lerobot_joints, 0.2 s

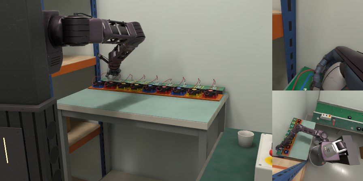R joints 86 30 -119 75 21 -20 129, 666 -69 44, 23 54 -81, 97 -19 15, 0, tips 15 31 90, 17 42 92, 5 37 62, -8 34 55, -18 33 50. Torso joints 620. Base. Camera -884 -584 379, 94 22 -25, 22 -98 -3
{"j1.pos": 86.2, "j2.pos": 29.7, "j3.pos": -119.0, "j4.pos": 75.2, "j5.pos": 21.1, "j6.pos": -19.5, "j7.pos": 129.0, "grip.pos": 0, "thumb_x.pos": 14.7, "thumb_y.pos": 31.4, "thumb_z.pos": 90.3, "index_x.pos": 16.5, "index_y.pos": 42.1, "index_z.pos": 91.6, "middle_x.pos": 5.5, "middle_y.pos": 36.9, "middle_z.pos": 62.0, "ring_x.pos": -8.5, "ring_y.pos": 34.1, "ring_z.pos": 55.2, "little_x.pos": -18.2, "little_y.pos": 33.2, "little_z.pos": 49.7, "t1.pos": 620.3, "forward.pos": 0.0, "left.pos": 0.0, "turn_left.pos": 0.0}

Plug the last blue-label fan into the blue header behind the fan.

{"j1.pos": 86.2, "j2.pos": 29.7, "j3.pos": -118.9, "j4.pos": 75.3, "j5.pos": 21.0, "j6.pos": -19.6, "j7.pos": 129.0, "grip.pos": 0, "thumb_x.pos": 14.7, "thumb_y.pos": 34.6, "thumb_z.pos": 89.9, "index_x.pos": 16.3, "index_y.pos": 39.2, "index_z.pos": 90.3, "middle_x.pos": 5.5, "middle_y.pos": 37.3, "middle_z.pos": 62.3, "ring_x.pos": -8.5, "ring_y.pos": 34.4, "ring_z.pos": 55.4, "little_x.pos": -18.1, "little_y.pos": 33.2, "little_z.pos": 49.7, "t1.pos": 620.3, "forward.pos": 0.0, "left.pos": 0.0, "turn_left.pos": 0.0}
